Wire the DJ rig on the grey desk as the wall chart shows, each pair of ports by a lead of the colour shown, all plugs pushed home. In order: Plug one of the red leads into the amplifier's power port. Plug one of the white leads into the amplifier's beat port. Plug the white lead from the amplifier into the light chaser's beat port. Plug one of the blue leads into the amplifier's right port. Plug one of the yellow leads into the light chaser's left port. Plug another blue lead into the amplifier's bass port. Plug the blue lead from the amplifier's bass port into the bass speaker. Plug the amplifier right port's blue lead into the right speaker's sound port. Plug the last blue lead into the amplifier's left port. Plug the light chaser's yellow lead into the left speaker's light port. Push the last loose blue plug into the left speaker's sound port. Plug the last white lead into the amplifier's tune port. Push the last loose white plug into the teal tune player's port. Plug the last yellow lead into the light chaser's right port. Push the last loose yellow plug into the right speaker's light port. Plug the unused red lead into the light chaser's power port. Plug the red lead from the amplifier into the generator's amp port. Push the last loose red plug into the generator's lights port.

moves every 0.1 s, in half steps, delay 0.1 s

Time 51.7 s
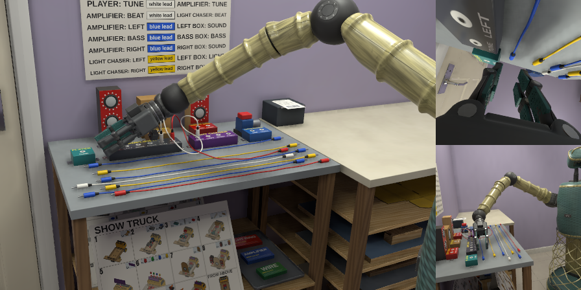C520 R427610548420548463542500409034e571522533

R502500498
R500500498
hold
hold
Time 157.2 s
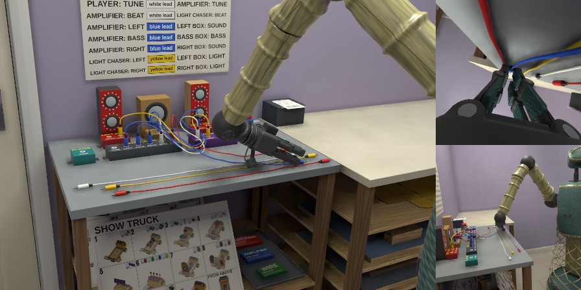C520 R560619558586544524472502596011e560496495

R501502504
R494488501
R487470498502500502500
R481444497503504506500e524466486
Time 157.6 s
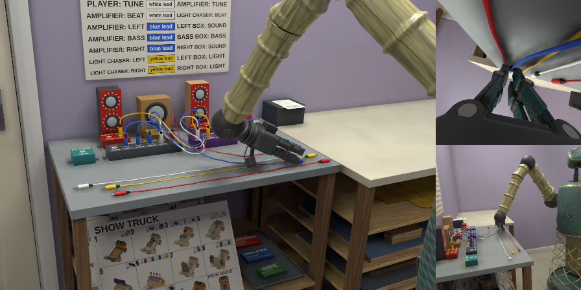C520 R559618558586545525472501596011e561495495

R475422498506508511500e538456483
R468412503507512517500e546450482
R463408506510518523500e548452482
R459404507513522526500e548452484
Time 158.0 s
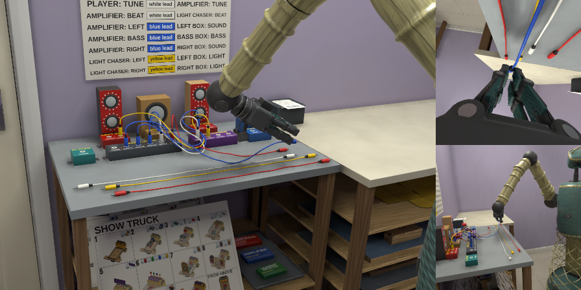C520 R553601559583552521478494597011e568486491

R455406508513522528500
R443422512513520528500
R429444514513520528500
R418472516513522528500
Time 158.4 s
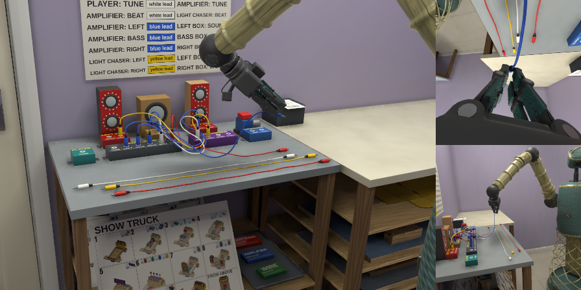C520 R541582561572568514497482598011e577478488

R410490518513522528500
R406498518513520528500
R405500516513520530500
R405500514513520530500
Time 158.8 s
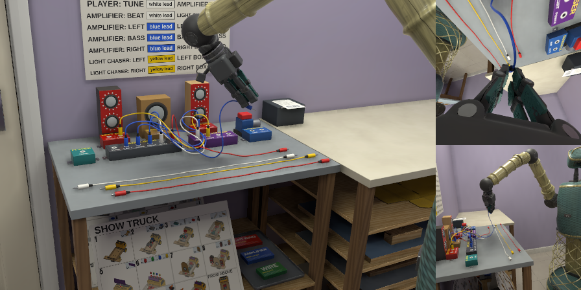C520 R521579565559580510518474595011e573481489

R405500514513520530500
R403502515513520530500e478526516
R405502514513520530500
R407502514513520530500
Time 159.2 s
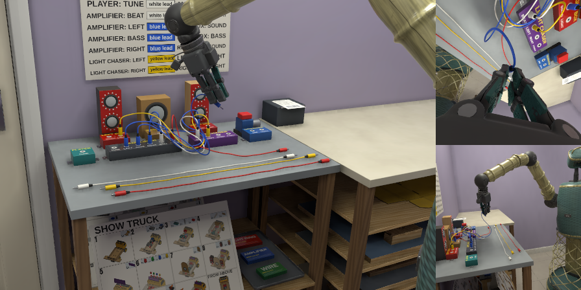C520 R500579568542590510539472588011e568487492

R405502514513520530500
R405504514513520530500
R403504515515522530500
R403504513515522530500
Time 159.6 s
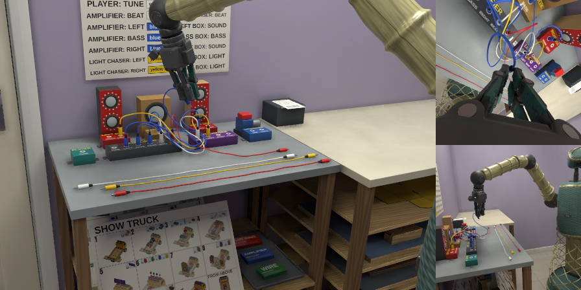C520 R480579571524596514558474577011e561493494

R402504511513520530500
R407506514513520530500
R405508514514520532500
R401506513516520532500
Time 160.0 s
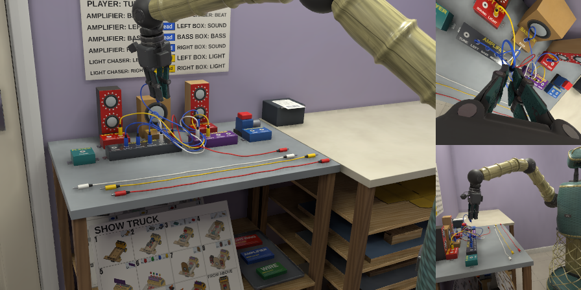C520 R459580574506598521575482564011e554502494

R400506509515520530500
R400508511513520530500
R403514513513520530500
R416532519513518526500
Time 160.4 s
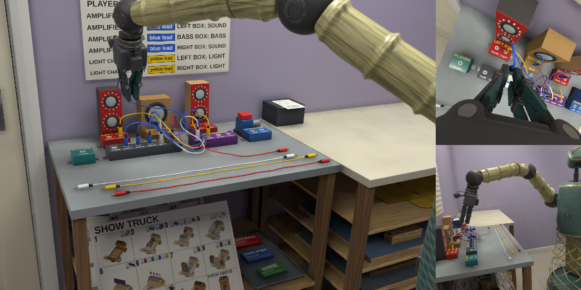C520 R437581576489595531586494550011e545513493

R432552520512514522500
R455562520
R473562519503502508500
R483554517
